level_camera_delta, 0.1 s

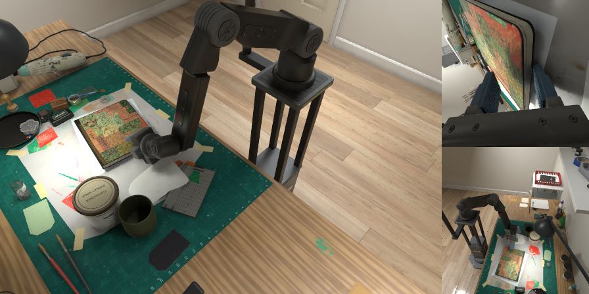R -255 726 629, -59 59 55, 43 81 -41, 50. Camera 768, 0 76 65, 100 0 0

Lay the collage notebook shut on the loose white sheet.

R512489488500500500540
